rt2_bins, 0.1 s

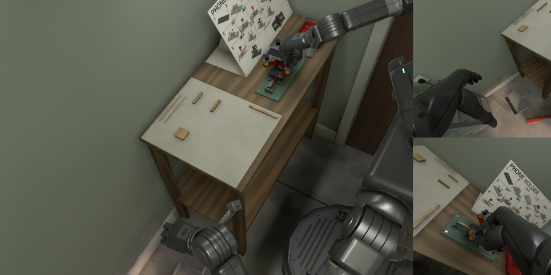R 490 -277 950, 6 0 -100, 100 3 6, 3, tips 16 33 125, 16 57 126, 7 45 63, -10 43 56, -22 42 51. L 395 429 988, 0 0 -100, -100 0 0, 96, tips 15 12 123, 21 -106 124, 4 -106 125, -13 -107 122, -28 -104 102. Base. Camera 114 592 1926, 38 -40 -84, -82 -57 -10

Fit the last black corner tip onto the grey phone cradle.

0 128 128 128 128 128 128 255 128 129 127 128 127 128 128 128 128 128 128 128 128 128 128 128 128 128 128 128 128 0 128 128 128 128 128 128 128 128 128 128 128 128 128 128 128 128 128 128
